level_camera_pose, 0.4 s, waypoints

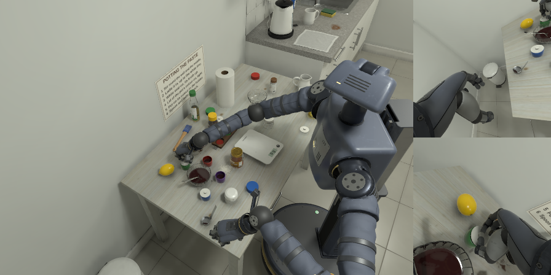R -199 1168 921, 0 100 0, -90 0 43, 4, tips 18 31 107, 19 55 108, 6 44 65, -10 41 58, -22 41 53. L 6 1007 441, 0 100 0, 99 0 -14, 66, tips 15 -6 125, 24 -88 126, 7 -87 125, -10 -40 66, -21 -40 59. Base. Camera 1957, -5 73 68, 100 7 0
R450792480500600500410500543004t500500500i500500500m500500500r500500500l500500500 L501752360500600500599500486066t500500500i500500500m500500500r500500500l500500500 B500500500

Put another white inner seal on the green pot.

R450794480500600500410500543000t500502499i501496498r500500501 L502752360500600500599500486066t500501500l499500499
